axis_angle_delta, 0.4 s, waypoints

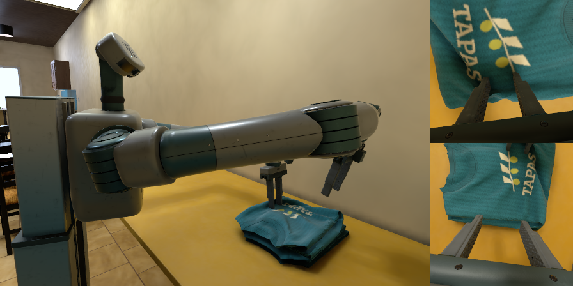R 729 -197 1013, -9 22 -97, 93 37 0, 71. L 668 17 869, 6 -14 -99, -93 -37 0, 44. Base. Camera 109 -759 1293, 33 93 -18, 94 -33 3

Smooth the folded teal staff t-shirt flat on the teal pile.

right position: -0.1 -0.1 0.0
left position: 0.0 1.1 -0.2; rotation: 0.89 0.45 0.09 2.7
base: 0.0 0.0 0.0
